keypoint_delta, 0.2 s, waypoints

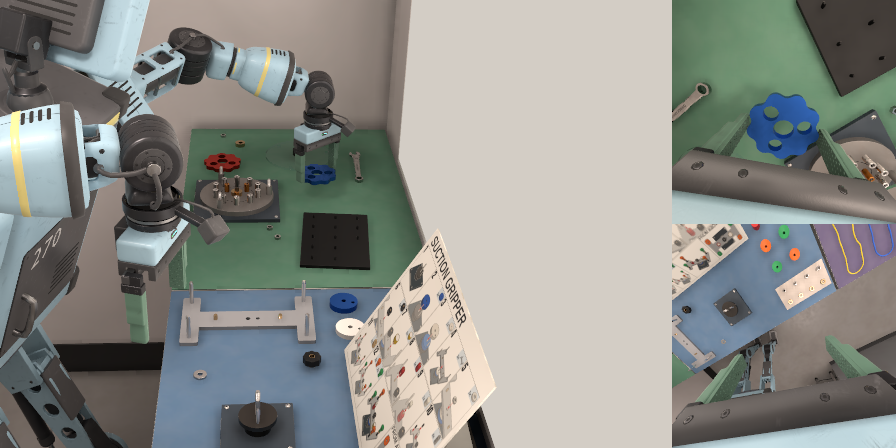R -191 657 931, 0 100 0, -23 0 -97, 110. L -5 978 1962, 0 100 1, -72 1 -70, 93. Base. Camera 1047, 2 50 87, 100 -4 0

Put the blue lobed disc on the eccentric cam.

R500500500 L469468492513500500485500500 B500500500
